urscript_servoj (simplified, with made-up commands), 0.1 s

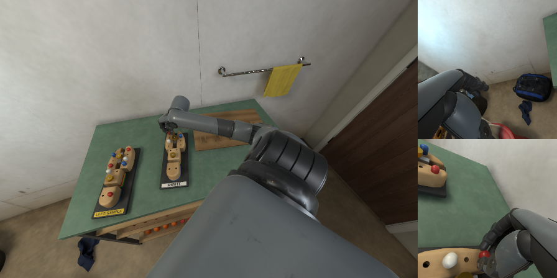R joints 10 52 -18 105 41 -60 22, 586 -336 74, -1 0 -100, 99 13 -1, 10, tips 17 33 123, 25 59 124, 6 60 125, -14 42 56. L joints -10 63 45 133 75 -98 20, 414 443 356, 0 0 -100, -100 0 0, 96, tips 17 13 122, 29 -106 123, 6 -107 125, -18 -107 121. Torso joints 659. Base. Head -52 50. Camera 97 -61 629, 39 -51 -77, -79 -61 0
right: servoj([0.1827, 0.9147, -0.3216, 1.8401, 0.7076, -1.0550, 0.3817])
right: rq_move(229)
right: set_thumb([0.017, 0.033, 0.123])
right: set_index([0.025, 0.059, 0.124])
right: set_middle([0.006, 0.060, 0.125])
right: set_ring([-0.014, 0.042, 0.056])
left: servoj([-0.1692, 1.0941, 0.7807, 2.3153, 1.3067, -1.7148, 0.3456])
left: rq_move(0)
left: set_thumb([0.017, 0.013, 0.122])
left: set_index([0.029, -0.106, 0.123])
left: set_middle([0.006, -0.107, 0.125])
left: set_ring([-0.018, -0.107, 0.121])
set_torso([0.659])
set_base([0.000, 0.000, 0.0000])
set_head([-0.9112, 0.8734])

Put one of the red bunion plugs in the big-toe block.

right: servoj([0.1788, 0.9083, -0.3272, 1.8301, 0.7001, -1.0436, 0.3787])
right: rq_move(255)
right: set_thumb([0.017, 0.044, 0.120])
right: set_index([0.025, 0.055, 0.123])
right: set_middle([0.006, 0.055, 0.122])
right: set_ring([-0.013, 0.042, 0.057])
set_base([0.000, 0.000, -0.0001])
